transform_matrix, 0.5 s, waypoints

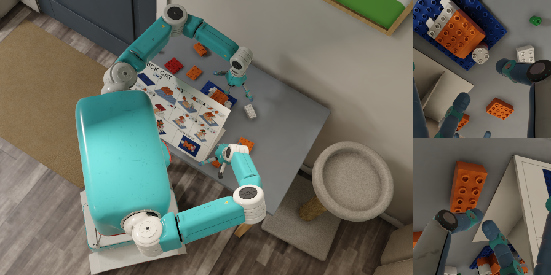R 394 54 63, -10 36 -93, -25 89 37, 4, tips 0 -9 123, 92 0 112, 0 9 123, -96 0 108. L 499 297 161, 0 -1 -100, 78 62 0, 42, tips 0 28 123, 95 0 110, 0 -28 123, -95 0 109. Base. Camera 13 -507 1732, 19 35 -92, 97 -23 11
right matrix: -0.963 -0.250 -0.097 0.394 -0.268 0.893 0.362 0.054 -0.004 0.375 -0.927 0.063; gripper: 0.004; thumb: 0.000 -0.009 0.123; index: 0.092 0.000 0.112; middle: 0.000 0.009 0.123; ring: -0.096 0.000 0.108
left matrix: -0.620 0.784 0.002 0.499 0.784 0.620 -0.006 0.297 -0.006 -0.002 -1.000 0.161; gripper: 0.042; thumb: 0.000 0.028 0.123; index: 0.095 0.000 0.110; middle: 0.000 -0.028 0.123; ring: -0.095 0.000 0.109
base: 0.000 0.000 0.000

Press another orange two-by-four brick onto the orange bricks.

right matrix: -0.963 -0.251 -0.096 0.397 -0.269 0.893 0.362 0.053 -0.005 0.374 -0.927 0.033; thumb: 0.000 -0.008 0.123; index: 0.096 0.000 0.108; ring: -0.096 0.000 0.109
left matrix: -0.622 0.783 0.004 0.499 0.783 0.622 -0.005 0.297 -0.006 0.000 -1.000 0.160; thumb: 0.000 0.027 0.123; index: 0.095 0.000 0.109; middle: 0.000 -0.027 0.123; ring: -0.096 0.000 0.108
